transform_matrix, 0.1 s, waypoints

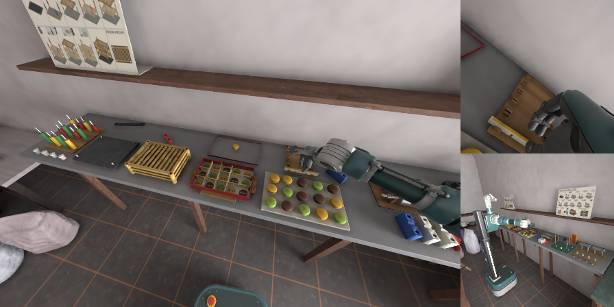R 577 -229 49, 5 -1 -100, 99 -10 6, 12, tips 15 33 124, 24 61 125, 7 61 125, -10 40 66, -21 39 59. Base. Head 9 46. Camera 133 8 542, 69 11 -72, 15 -99 0
matrix: 0.102 0.993 0.054 0.577 0.995 -0.101 -0.013 -0.229 -0.008 0.055 -0.998 0.049; gripper: 0.012; thumb: 0.015 0.033 0.124; index: 0.024 0.061 0.125; middle: 0.007 0.061 0.125; ring: -0.010 0.040 0.066; little: -0.021 0.039 0.059
base: 0.000 0.000 0.000
head: 0.149 0.798

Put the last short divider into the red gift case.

matrix: 0.099 0.994 0.054 0.576 0.995 -0.098 -0.015 -0.229 -0.009 0.056 -0.998 0.037; gripper: 0.013; thumb: 0.015 0.033 0.125
head: 0.136 0.797
